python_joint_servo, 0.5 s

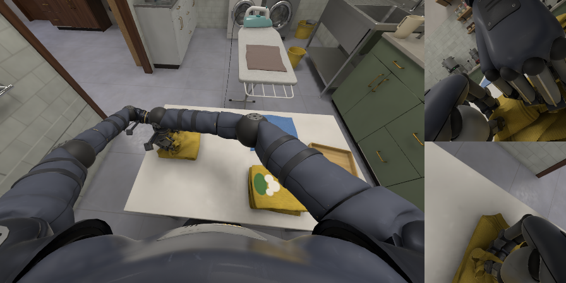R joints 68 -17 -93 57 66 -69 1, 457 197 45, -4 -41 -91, 26 88 -40, 2, tips 17 40 124, 22 57 126, 4 56 125, -13 51 122, -28 51 109. L joints 53 34 -68 41 143 -82 -109, 557 188 46, -6 -57 -82, 4 82 -57, 0, tips 16 -43 122, 20 -59 126, 4 -58 125, -13 -51 122, -28 -53 109. Torso joints 734. Base. Head 0 57. Camera 120 0 631, 54 0 -84, 0 -100 0
right.servo_j([1.189, -0.288, -1.620, 0.999, 1.152, -1.196, 0.015])
right.gripper.move(0.002)
right.move_thumb(0.017, 0.040, 0.124)
right.move_index(0.022, 0.057, 0.126)
right.move_middle(0.004, 0.056, 0.125)
right.move_ring(-0.013, 0.051, 0.122)
right.move_little(-0.028, 0.051, 0.109)
left.servo_j([0.928, 0.589, -1.182, 0.723, 2.498, -1.430, -1.910])
left.gripper.move(0.000)
left.move_thumb(0.016, -0.043, 0.122)
left.move_index(0.020, -0.059, 0.126)
left.move_middle(0.004, -0.058, 0.125)
left.move_ring(-0.013, -0.051, 0.122)
left.move_little(-0.028, -0.053, 0.109)
torso.move(0.734)
base.move(0.000, 0.000, 0.000)
head.move(0.001, 0.999)

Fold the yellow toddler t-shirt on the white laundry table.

right.servo_j([1.210, -0.256, -1.606, 1.060, 1.156, -1.223, 0.037])
right.gripper.move(0.000)
right.move_thumb(0.019, 0.067, 0.111)
right.move_index(0.020, 0.040, 0.119)
right.move_middle(0.005, 0.048, 0.121)
right.move_ring(-0.012, 0.050, 0.121)
right.move_little(-0.028, 0.052, 0.109)
left.servo_j([0.936, 0.619, -1.181, 0.813, 2.483, -1.385, -1.854])
left.move_thumb(0.018, -0.065, 0.112)
left.move_index(0.020, -0.040, 0.119)
left.move_middle(0.004, -0.049, 0.121)
head.move(-0.002, 0.999)
